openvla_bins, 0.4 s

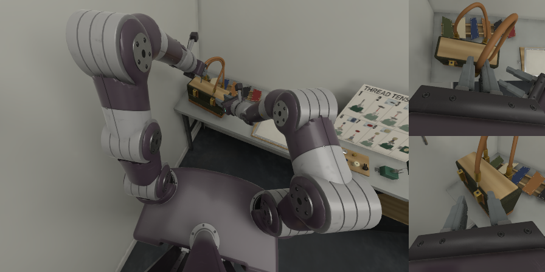R 86 -182 747, -44 -46 77, 87 -44 23, 38. L -9 -287 671, 38 -15 91, 83 50 -26, 14. Base. Camera 799, 0 -47 -88

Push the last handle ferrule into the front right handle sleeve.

111 94 144 118 133 125 104 128 128 128 128 128 128 0 128 128 128
